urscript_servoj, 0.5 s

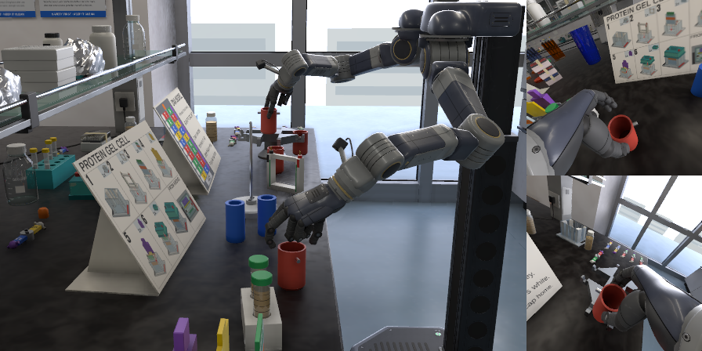R joints 42 74 -84 95 29 -116 129, 538 -301 187, 31 -10 -95, 7 -99 13, 48, tips 15 15 124, 24 77 125, 6 77 125, -10 43 56, -22 42 51. L joints 89 63 -65 52 90 -58 -27, 457 640 103, 23 -27 -94, -92 -36 -12, 73, tips 15 -3 124, 23 -91 126, 6 -91 126, -10 -40 66, -21 -39 60. Torso joints 640. Base. Camera 463 1711 545, 5 -96 -28, -100 -5 0
servoj([0.7295, 1.2840, -1.4692, 1.6660, 0.4981, -2.0165, 2.2501]) # right
rq_move(129) # right
set_thumb([0.015, 0.015, 0.124]) # right
set_index([0.024, 0.077, 0.125]) # right
set_middle([0.006, 0.077, 0.125]) # right
set_ring([-0.010, 0.043, 0.056]) # right
set_little([-0.022, 0.042, 0.051]) # right
servoj([1.5459, 1.0926, -1.1306, 0.9028, 1.5690, -1.0084, -0.4757]) # left
rq_move(61) # left
set_thumb([0.015, -0.003, 0.124]) # left
set_index([0.023, -0.091, 0.126]) # left
set_middle([0.006, -0.091, 0.126]) # left
set_ring([-0.010, -0.040, 0.066]) # left
set_little([-0.021, -0.039, 0.060]) # left
set_torso([0.640])
set_base([0.000, 0.000, 0.0000])

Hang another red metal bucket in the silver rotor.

servoj([0.7429, 1.2709, -1.4722, 1.6680, 0.4955, -1.9976, 2.2409]) # right
rq_move(167) # right
set_thumb([0.020, 0.061, 0.107]) # right
set_index([0.022, 0.054, 0.119]) # right
set_middle([0.005, 0.054, 0.117]) # right
servoj([1.5468, 1.0790, -1.1321, 0.9084, 1.5607, -1.0003, -0.4765]) # left
rq_move(87) # left
set_thumb([0.015, -0.009, 0.124]) # left
set_index([0.023, -0.087, 0.126]) # left
set_middle([0.006, -0.086, 0.126]) # left
set_ring([-0.010, -0.040, 0.065]) # left
set_little([-0.022, -0.039, 0.059]) # left
set_base([0.000, 0.000, -0.0003])
